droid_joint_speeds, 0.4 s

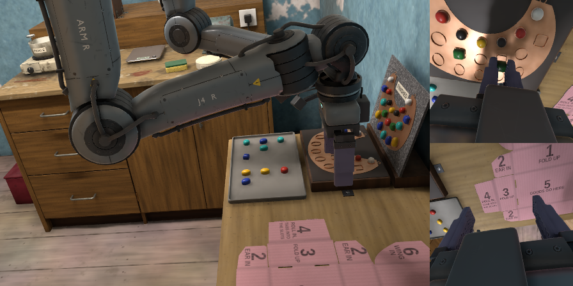R joints -10 4 -15 115 5 -104 10, 358 -173 201, 0 0 -100, 0 -100 0, 94. L joints 0 0 -21 82 -2 -82 23, 402 109 64, 0 0 -100, 1 -100 0, 15. Torso joints 727. Base. Camera 247 -813 609, -13 87 -48, 99 7 -13

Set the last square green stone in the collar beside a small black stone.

[0.00, 0.00, 0.00, 0.00, 0.00, 0.00, 0.00, 0.00, 0.02, 0.00, 0.00, -0.10, -0.01, 0.08, -0.01, 1.00, 0.000, 0.000, 0.000, 0.000]
